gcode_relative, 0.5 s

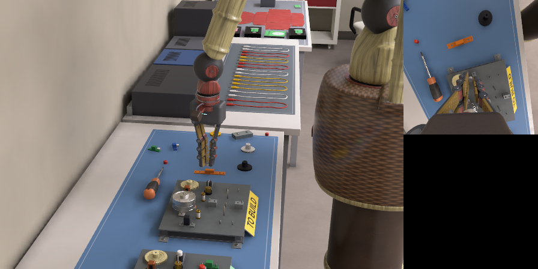R 464 246 108, 1 -1 -100, -100 4 -1, 11. Base. Camera -23 1661 847, 31 -86 -41, -94 -34 0

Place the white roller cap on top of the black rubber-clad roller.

G91 G1 X-13.3 Y24.9 Z-18.9 A0.2 B-0.1 C2.4 S6.8
